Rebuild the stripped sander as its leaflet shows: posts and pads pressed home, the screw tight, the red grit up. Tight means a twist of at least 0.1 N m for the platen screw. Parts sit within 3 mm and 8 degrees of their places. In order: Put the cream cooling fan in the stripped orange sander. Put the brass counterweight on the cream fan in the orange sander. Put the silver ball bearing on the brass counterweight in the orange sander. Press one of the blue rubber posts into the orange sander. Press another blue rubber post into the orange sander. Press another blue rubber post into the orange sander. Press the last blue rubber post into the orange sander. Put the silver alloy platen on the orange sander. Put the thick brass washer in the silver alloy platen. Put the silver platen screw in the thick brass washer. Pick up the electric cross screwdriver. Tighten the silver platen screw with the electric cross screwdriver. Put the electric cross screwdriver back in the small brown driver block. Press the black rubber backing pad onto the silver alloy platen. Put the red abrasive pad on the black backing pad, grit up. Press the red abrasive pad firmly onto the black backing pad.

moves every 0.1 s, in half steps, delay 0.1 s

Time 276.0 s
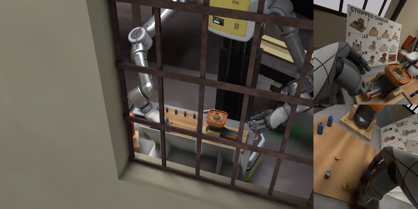C543 R488840573502600499586498450018t516527622i518574624m507547580r489543571e465763667 L594804553429557541550500586026t515471634i524428636m506428635r489427631e678804630

hold
R499500502500502500500t500502500i500499500
Rt501505500i500495500
hold
Rt501505500i500495500
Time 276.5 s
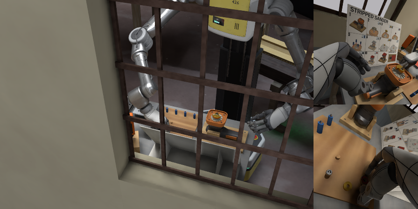C543 R488840573502600499586498449016t516529622i518573623m507547580r489543571e465763667 L594804553429557541550500586026t515471634i524428636m506428635r489427631e678804630

Rt501504500i501495500
Rt501504500
Rt501504500i501496500
Rt500502499i500499499
R501496504t500504498i500496498m500500497r500500497
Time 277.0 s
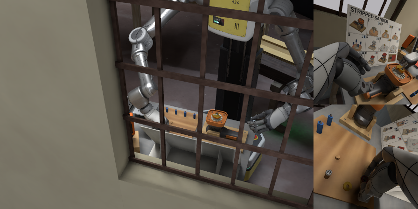C543 R488840573502600499586498449007t517534622i519568624m507547580r489543571e465764667 L594804553429557541550500586026t515471634i524428636m506428635r489427631e678804630

R501492504
R499488502t500504499i500495499m500500496r500500497
R499486502m500500497r500500497
R501486502t500503500m500500497r500500497
R501484502t500504500m500500497r500500497
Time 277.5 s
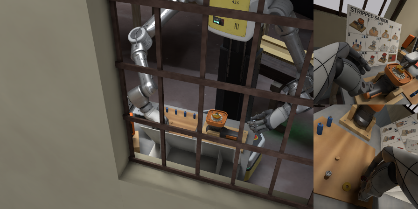C543 R488839573502600499586498449005t517536621i518567623m507547576r489543568e464763667 L593804553429557541550500586026t515471634i524428636m506428635r489427631e678804630

Rt500504499i501496498m500500497r500501497
Rt500504499i501495498m500500497
R499498504t500504499m500501497r500501498
hold
R499494504r500501499
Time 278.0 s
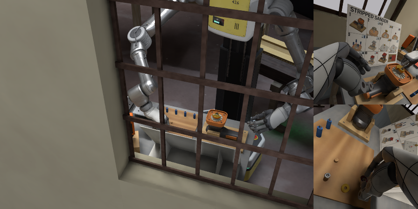C543 R488837573502600499586498449005t517536622i518567623m507547571r489544563e463762667 L594804553429557541550500586026t515471634i524428636m506428635r489427631e678804630

R501472504498510499500
R499444504497520497500
R499422504495526496500
R499410504495530496500e460462534
R503410503495530494500e463458531
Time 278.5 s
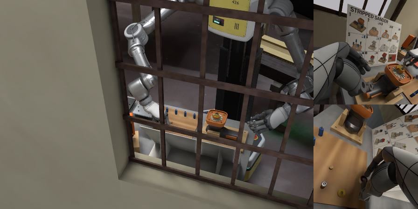C543 R488827573503600497579496439005t517536622i518566623m507548570r489545562e458759673 L594804553429557541550500586026t515471634i524428636m506428635r489427631e678804630

R510412503495532494500e470466530
R520418502495532494500
R531426501495532494500
R547440498495532494500
R564452497497530497500
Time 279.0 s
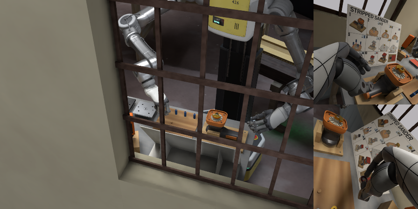C543 R491807573505600493561491421005t517536622i518566623m507548570r489545562e450751680 L593804553429557541550500586026t515471634i524428636m506428635r489427631e678804630

R581466496497528497500
R590480492495526496500
R594492493495524496500
R594500493497522497500t500505498r500501499
R594504493497520497500
